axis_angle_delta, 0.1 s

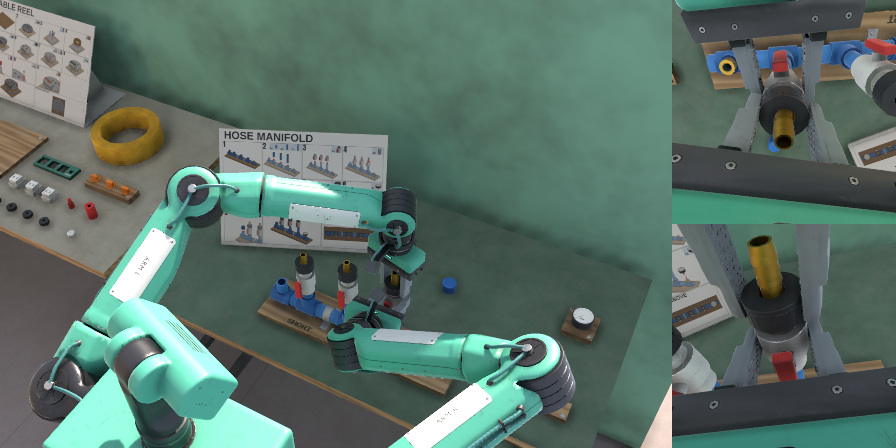R 609 -102 192, 94 1 -34, 1 -100 0, 41. L 611 -102 235, 0 2 -100, 25 97 2, 41. Base. Camera -299 -540 1443, 59 37 -71, 49 -87 -5

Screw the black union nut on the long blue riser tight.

right position: 0.1 0.0 0.0; rotation: 0.60 -0.04 0.80 0.1; gripper: 3.1
left position: -0.1 0.0 0.0; rotation: -0.01 0.03 -1.00 27.0; gripper: 3.5
base: 0.0 0.0 0.0
